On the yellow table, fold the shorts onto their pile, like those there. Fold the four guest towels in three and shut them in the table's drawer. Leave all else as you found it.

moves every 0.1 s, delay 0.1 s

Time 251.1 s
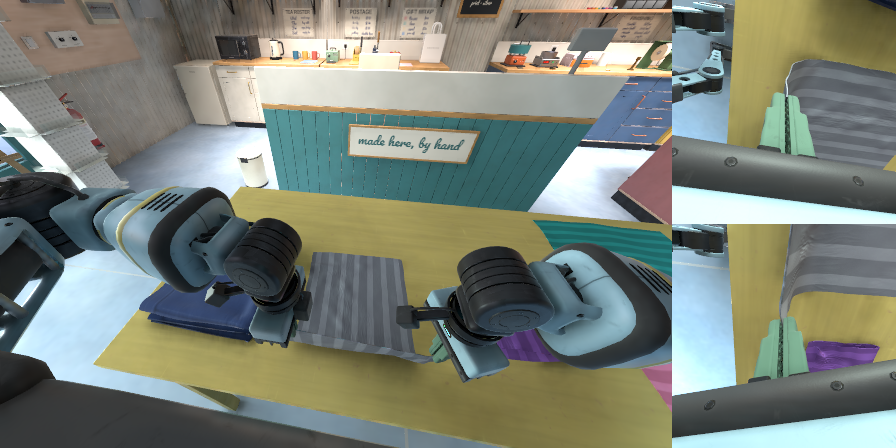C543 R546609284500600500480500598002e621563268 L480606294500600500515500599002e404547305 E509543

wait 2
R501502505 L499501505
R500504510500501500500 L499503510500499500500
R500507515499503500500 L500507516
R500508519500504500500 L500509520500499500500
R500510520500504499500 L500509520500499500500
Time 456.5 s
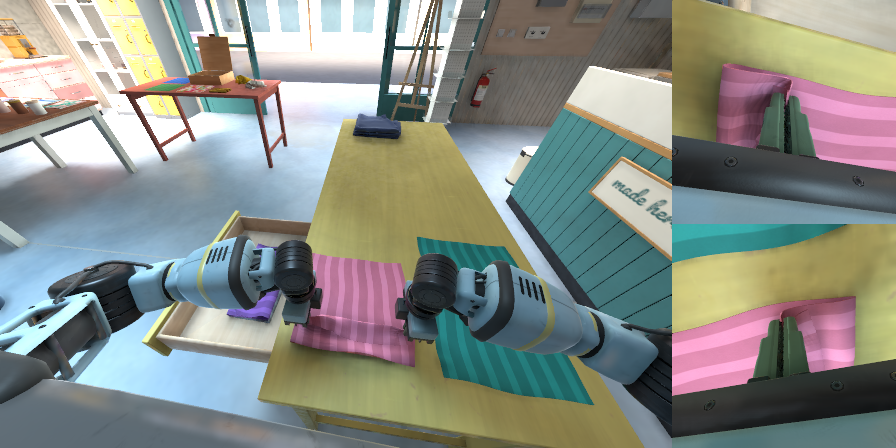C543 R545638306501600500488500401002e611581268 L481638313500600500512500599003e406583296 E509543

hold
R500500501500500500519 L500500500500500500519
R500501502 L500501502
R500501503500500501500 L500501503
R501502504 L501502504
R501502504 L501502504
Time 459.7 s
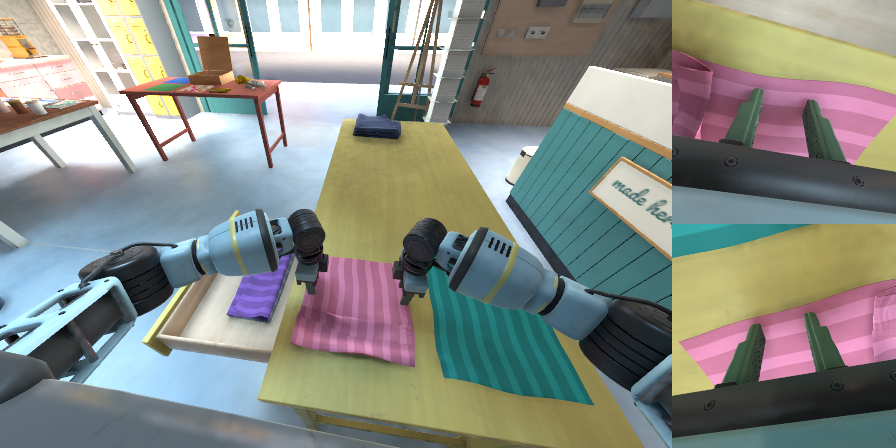C543 R548639331500600499488499401040e602578277 L484639339500600500511500599040e417579302 E509543

L500500501
R500500500
hold
R500499499500500500490 L500499499500500500490
R499495497 L501495497
R497491494500500500481 L502491494500501500478
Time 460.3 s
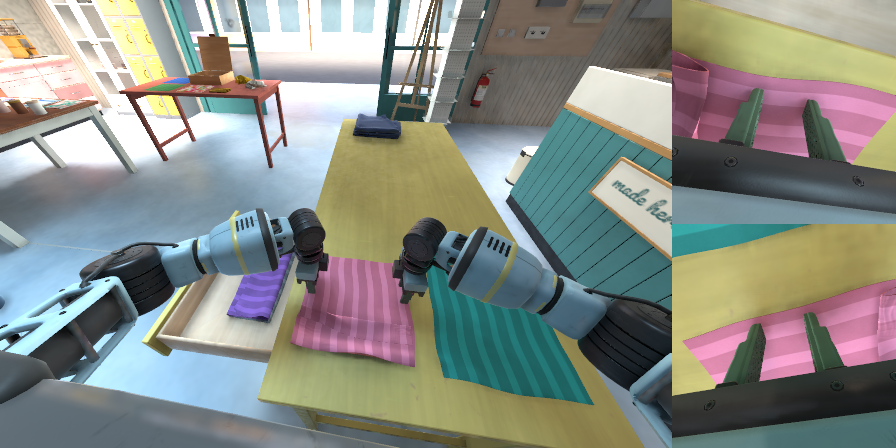C543 R548639331500600500488500401030e602578277 L484639339500600500511500599030e416579302 E509543

R495488490 L503488490
R493488486 L503488486
R492490483501500499500 L504490483501500500500
R491493481 L504492481
R491495479 L504494479501500500500
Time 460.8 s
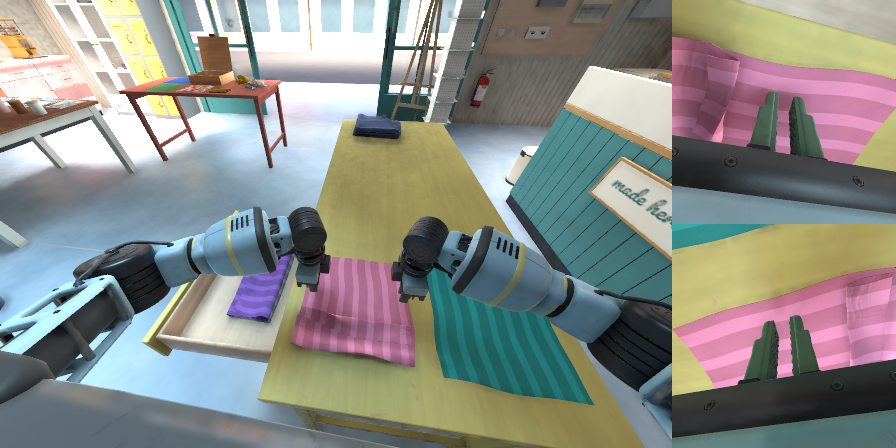C543 R544633324500600501488501401013e605577276 L486633332500600501513499599013e415578302 E509543

R491495477501500500500 L504495478
R491496476 L504497478501500500500
R491498476501500500500 L505498478
R491499477 L504499478
R491500477 L504499479501500500500
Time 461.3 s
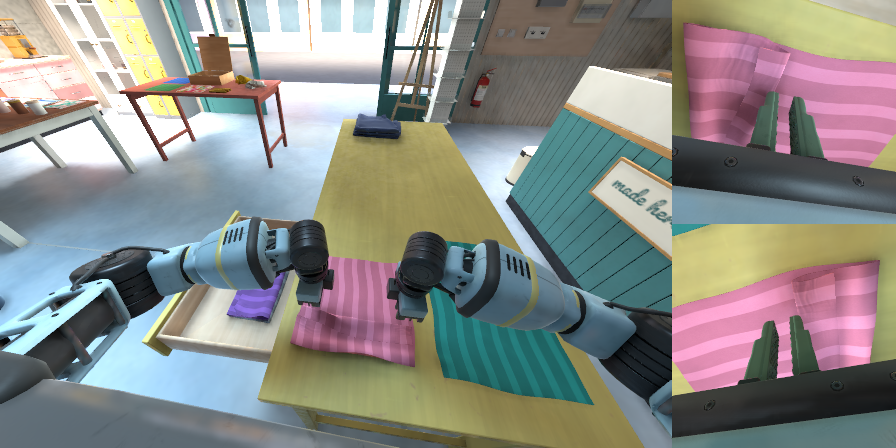C543 R539631311501600503488503401013e607579273 L488631320500600503512497599013e414580300 E509543

R491501475500500500500 L503501479
R491502474 L503502478
R491504476 L503504479
R492506479501500500500e499504498 L503506482
R493511485 L503511486
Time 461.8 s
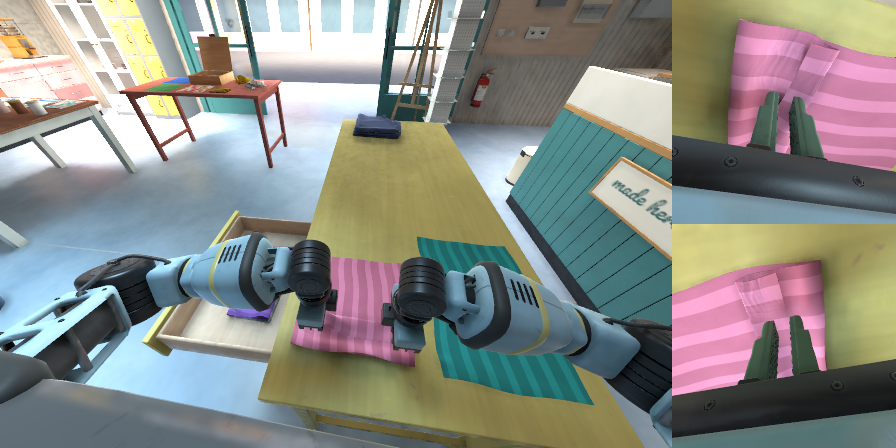C543 R534632298501600504488504401013e607582271 L490632308500600504512496599013e414584299 E509543

R495515492 L503515490
R497516496 L501516495
R500513498 L500513499
R500507500 L500507500
hold
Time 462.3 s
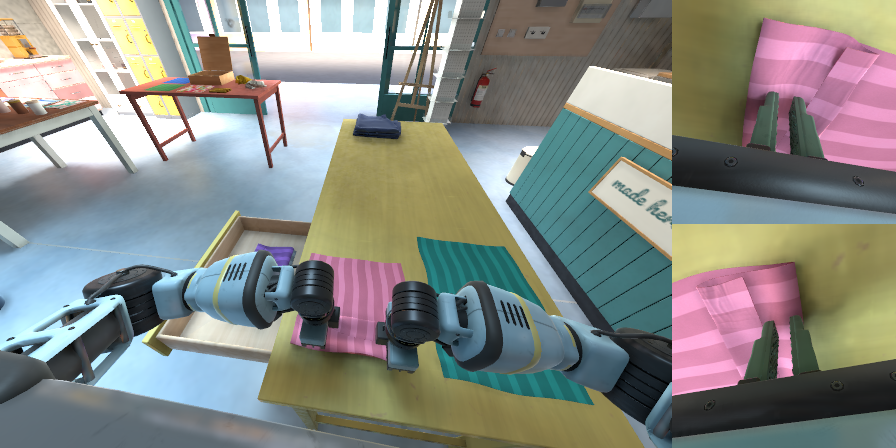C543 R533639294501600504488504401013e606586270 L491639304500600504512496599013e415587297 E509543

R500500500
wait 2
R500501500 L500501500
hold
R500502500 L500502500
hold
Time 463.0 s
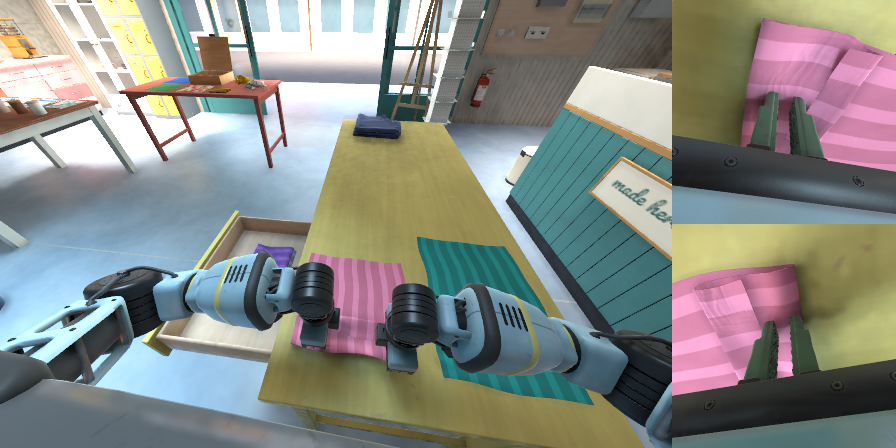C543 R533640294501600504488504401013e606586270 L491640305500600504512496599013e415587297 E509543

L500501500
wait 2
R500501501 L500501500
hold
R500502501500500500508 L500502501501500500508
R501502502 L500502503
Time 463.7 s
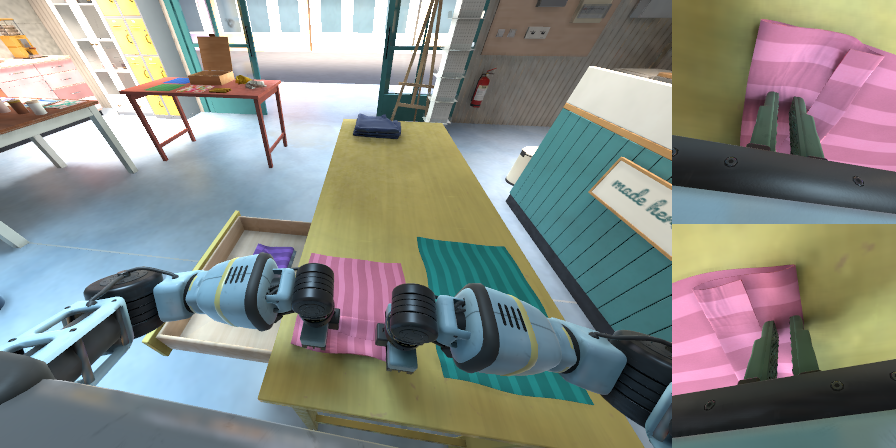C543 R533640295501600504488504401013e606586270 L491640305500600504512496599014e415588297 E509543

R501502504500500500512 L500502504500500500509
R501502505 L500502505
R501502505500500500508 L500501504500500500508
R501501505 L501501505
R501501505500500500508 L501501505500500500508
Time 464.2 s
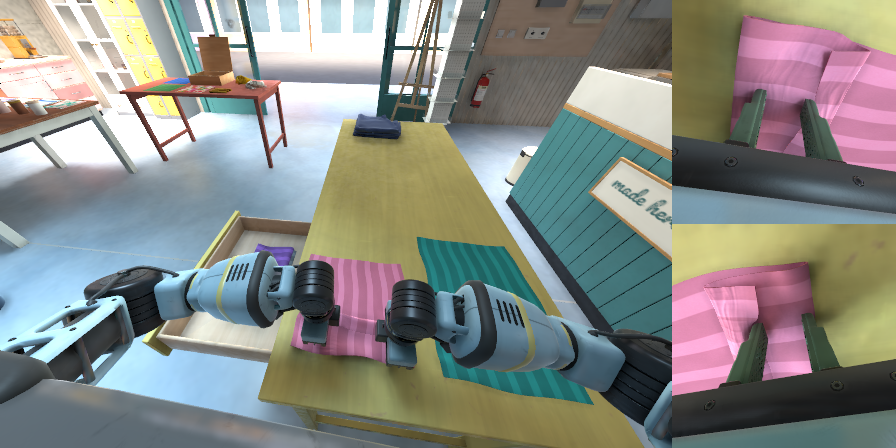C542 R533640297500600504488504401037e606586270 L491640307500600504512496599037e415587297 E509543

R501501505 L501501506
R501501505500500500507 L501501505500500500508
R501501505 L500501506
R500501505500500500508 L500501505500501500508
R500501505 L501501505
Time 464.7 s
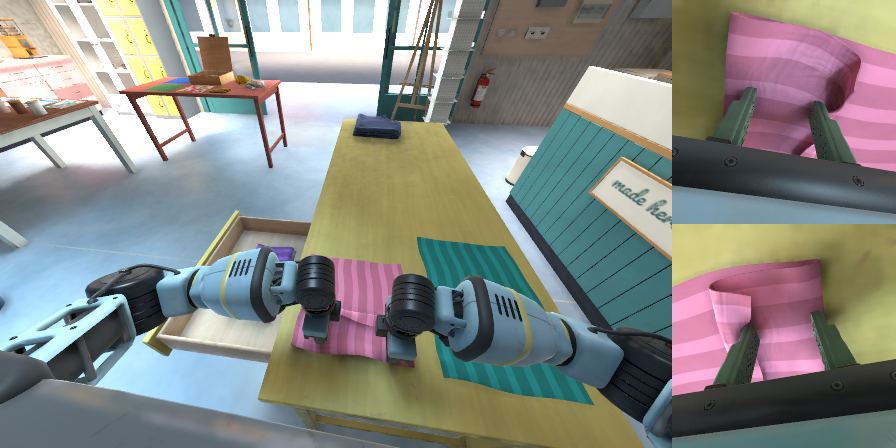C542 R533640300500600504488504401060e605585271 L492640310500600504513496599061e415586298 E509543

R500501505500500500508 L501501505501500500508
R501501505 L501501505
R501501505501500500508 L501501505500500500508
R501501505 L501501505
R500501505500500499508 L501501505501500500507
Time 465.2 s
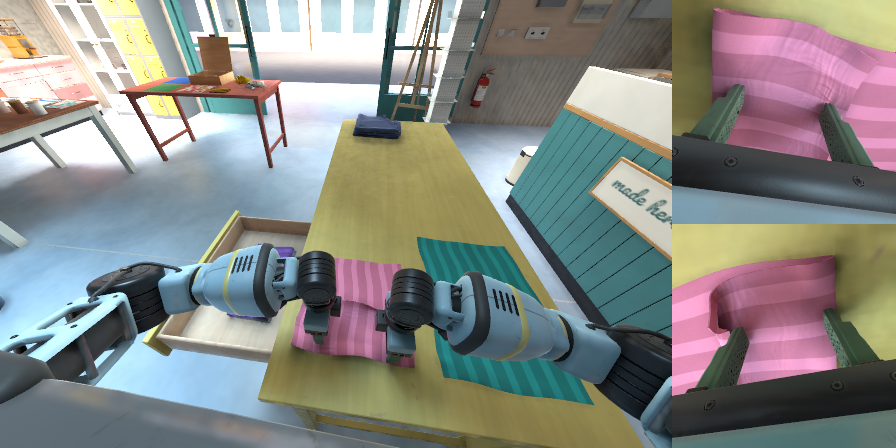C542 R534640302500600504488504401077e605585271 L492640312500600504513496599077e416586298 E509543

R500501505 L501501505
R500501505501500500507 L501501505501500499508
R501501505 L501501505
R501502505500500500508 L500501505500500500508
R501502506 L500501506
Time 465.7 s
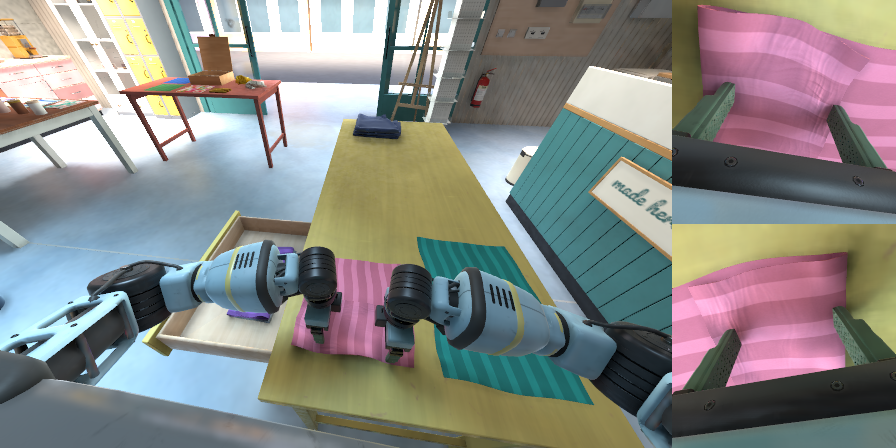C542 R534640305501600504488504401100e604584272 L492640315500600504513496599100e417586299 E509543

R501501505501500500508 L501501505501500500508
R501501505 L501501505
R501501504 L501501504
hold
hold
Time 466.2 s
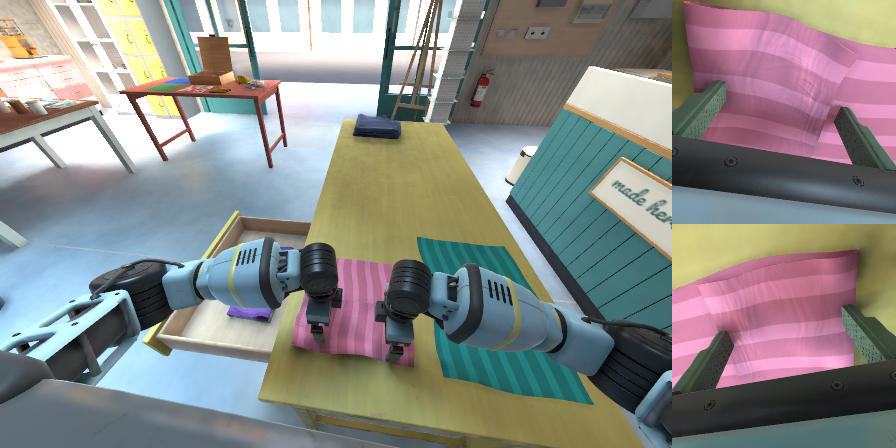C542 R534640306501600504488504401108e604584273 L493640316500600504513496599108e417585299 E509543

hold
R500494501 L500494501
R501487501500500500490 L499487502500499500460
R502485505500500500460 L498485505500499500460
R503487509499500500460 L497487509499500500460
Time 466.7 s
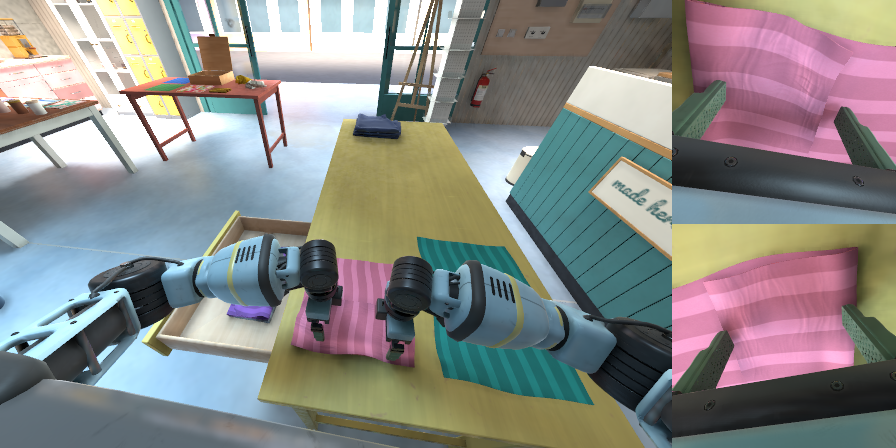C543 R534636307501600504488504401097e604582273 L492636317500600504512496599097e417583300 E509543

R506490517499500500470 L495490517499500500470
R510492525499500500500 L492493524499500500500
R511494530 L491495529499500500500
R512495534499500501488 L491495532499500500488
R511497534 L492497532499500500500
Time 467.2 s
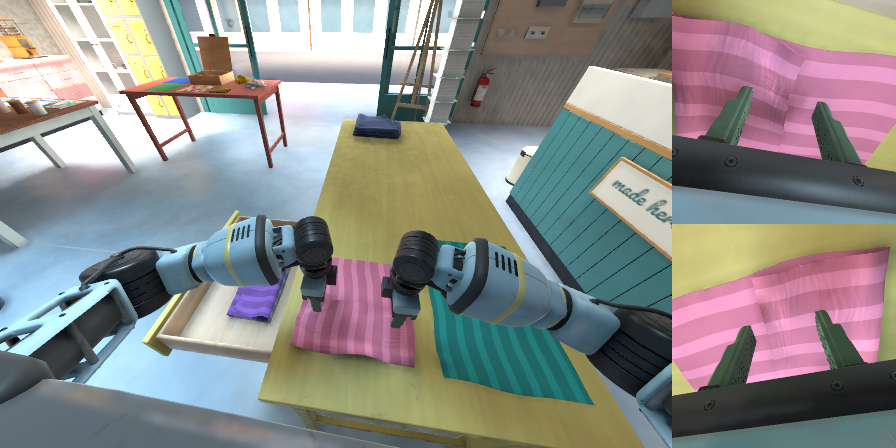C543 R539631319500600502488502401053e603578277 L489632329500600502512498599053e416579302 E509543

R511499532499500500500 L493499531499500500500
R509501529 L495500529
R508502528 L495502528
R508504528 L496505527
R507505528 L497506527
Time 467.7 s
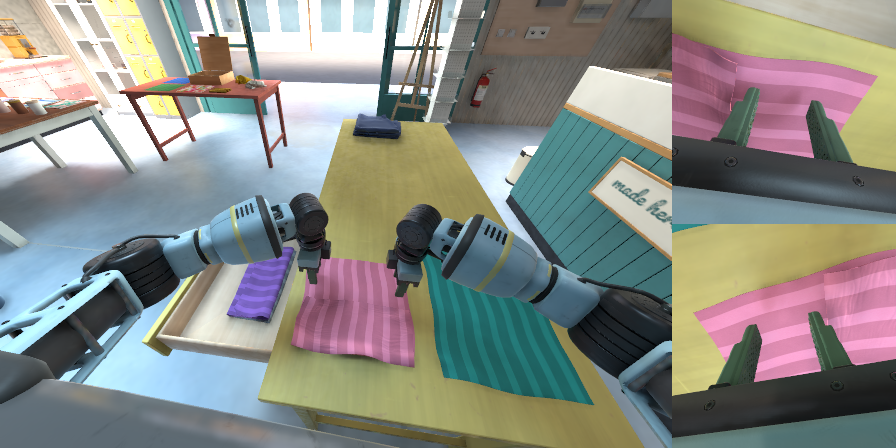C543 R544632336500600500488500401048e597575281 L485632345500600500512500599048e421576304 E509543

R507508528 L497508528
R506509527 L497509527
R504508522 L498508521
R503506516 L499506515
R502503508 L499503508
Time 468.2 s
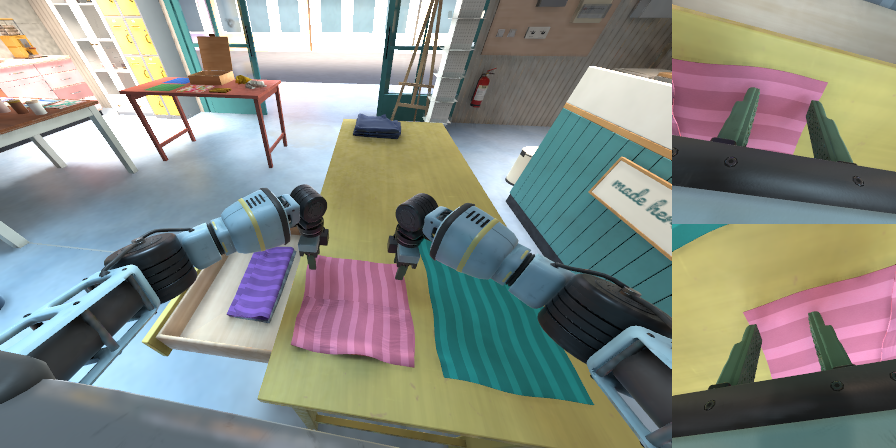C543 R547636350500600500488500401048e588574285 L483636358500600500512500599048e428576306 E509543

hold
L500500500
R500500500 L500500500500500501500
hold
hold
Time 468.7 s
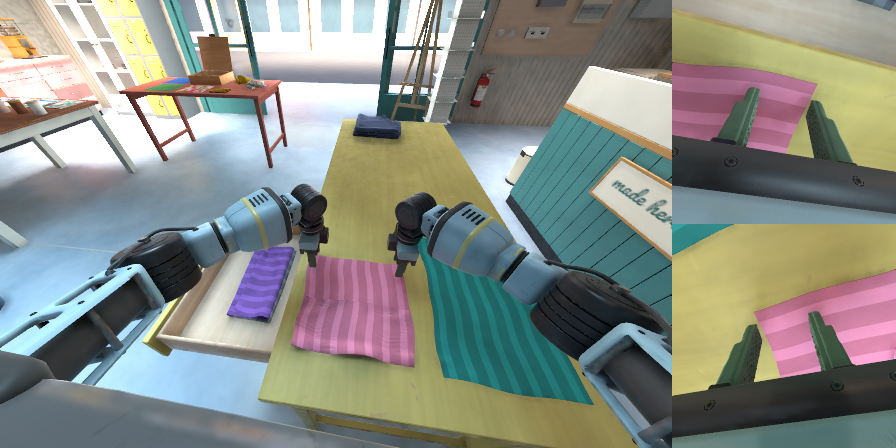C543 R548636351500600500488500401048e587574285 L483636360500600501512499599048e429575306 E509543

R500503499 L500503500
R500505499 L499505500
R501506498 L499507499
R501506498 L499506499
R501506498 L499506499499500499500
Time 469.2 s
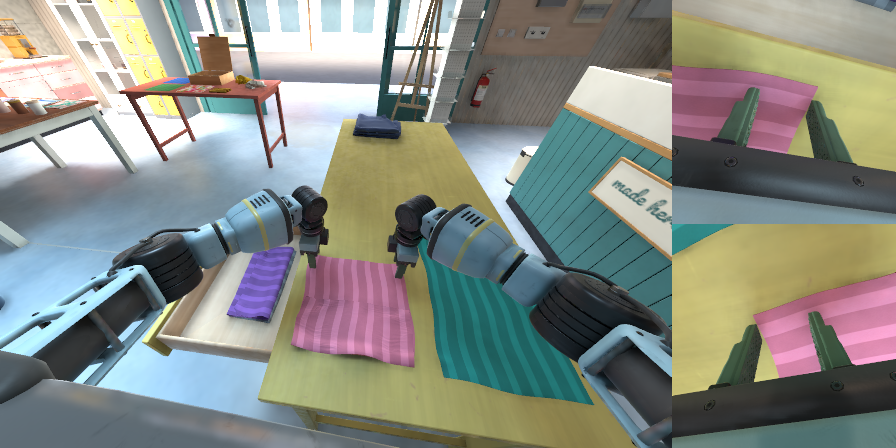C543 R548638351500600500488500401048e588575285 L483638360500600501512499599048e429576305 E509543

R501506498e501499500 L499506500
L500504500
hold
hold
hold
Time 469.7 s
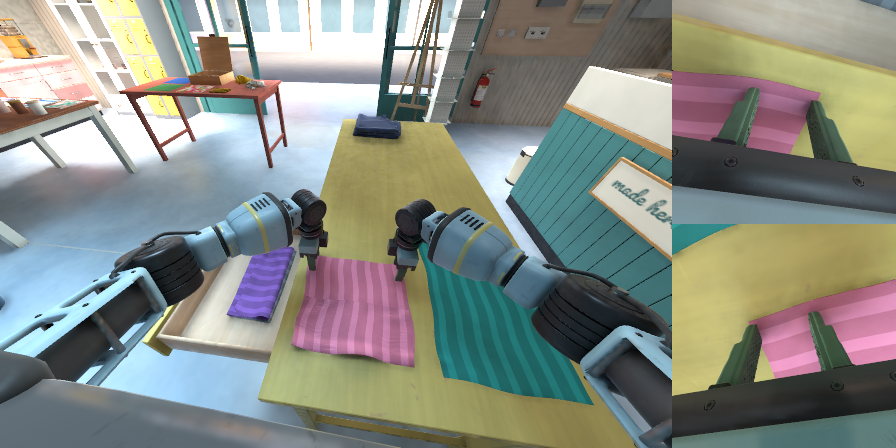C543 R548640350500600500488500401048e588575285 L483640360500600500512500599048e429577305 E509543

R500501500 L500501500
R500502500 L500502500
R500503500
R500504500 L500503500
R500504500500500500490 L500503500500500500490
hold
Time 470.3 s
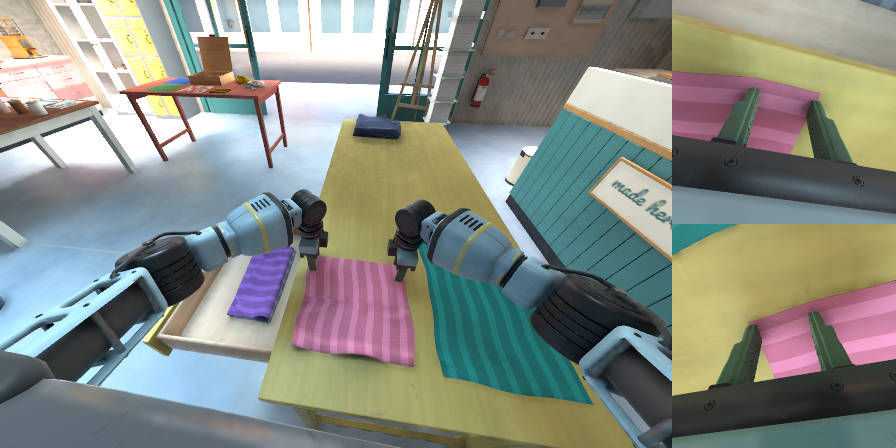C542 R548641350500600500488500401040e588575285 L483640360500600500512500599048e429577306 E509543

L500504500
hold
R500504501500500500490 L500504500500500500490
L500503500
hold
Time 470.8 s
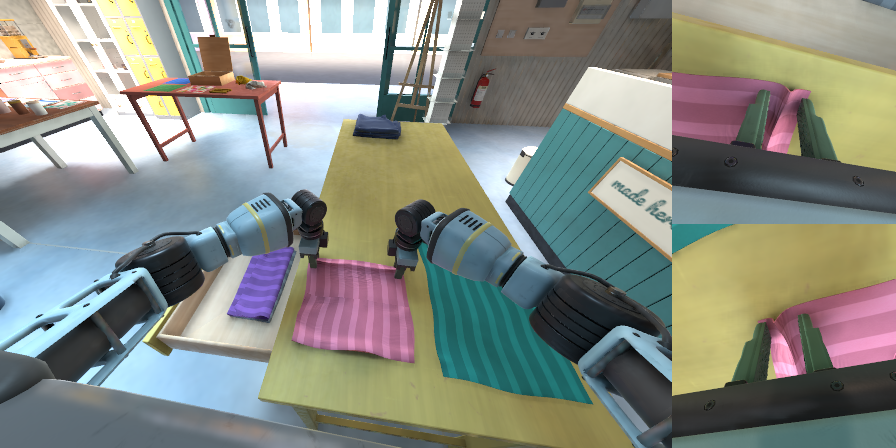C542 R548641350500600500488500401028e587575285 L483640360500600500512500599028e429577306 E509543

R500503500
R500503500500500500490 L500503501500500500490
hold
hold
hold
R501504501500500500491 L499503500500500500491
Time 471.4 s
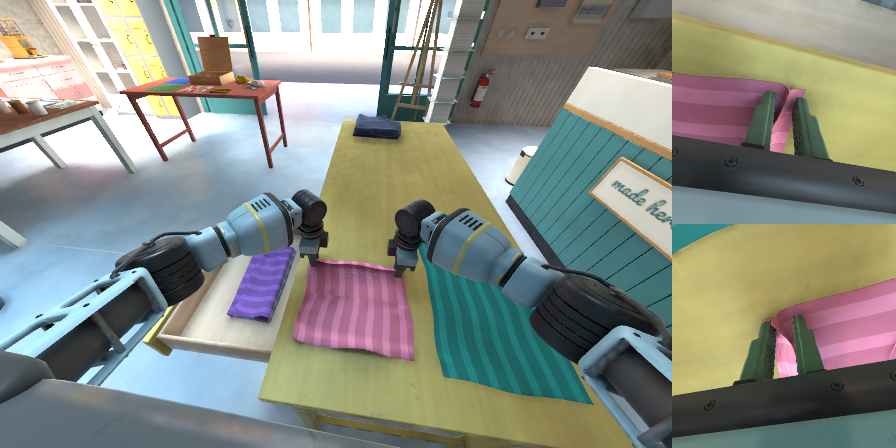C542 R548641350500600500488500401019e587575285 L483640360500600500512500599019e429577306 E509543

hold
hold
R500503500 L499504501
R500504500500500500495 L499504501500500500495
R500504500500500500495 L499504500500500500495
R501504500
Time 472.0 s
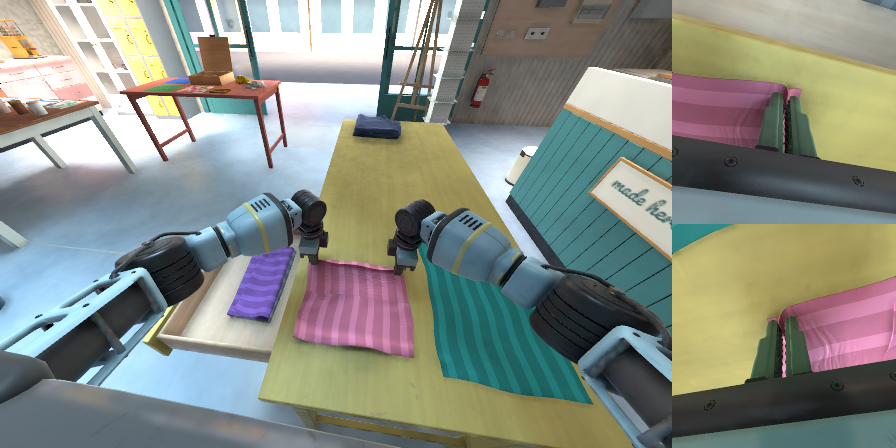C542 R548641350500600500488500401005e587575285 L483640360501600500512500599003e429577306 E509543

hold
hold
R501504500500500500490
hold
L499503500
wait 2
R501503500 L500504500
hold
R501504500
hold
L499503500
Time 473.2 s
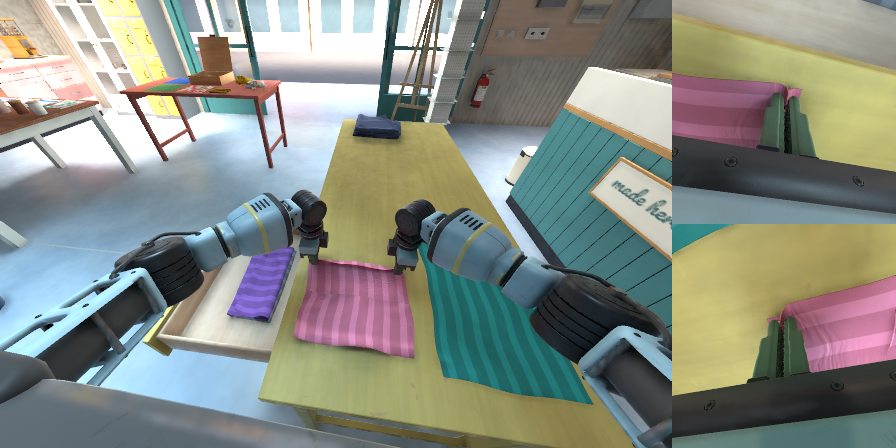C542 R548641350500600500488500401003e588575285 L483640360501600500512499599003e429577305 E509543

hold
hold
L500504500
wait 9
L499503500
hold
R501504499
L500504500
hold
hold
hold
hold
R501505500
hold
R501504500
hold
hold
hold
hold
L499503500
hold
L500504501
hold
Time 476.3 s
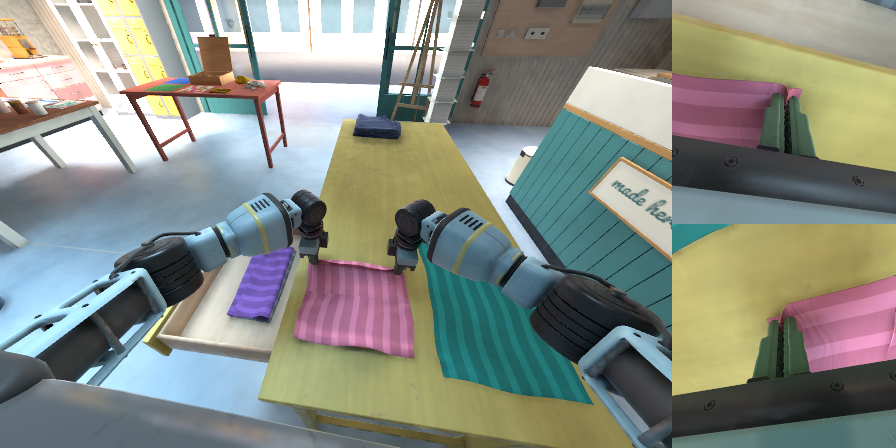C542 R548641350500600500488500401003e588575285 L483640360501600500512500599003e429577305 E509543

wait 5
L499503500
hold
hold
L499504500
hold
hold
R501499498 L499499499
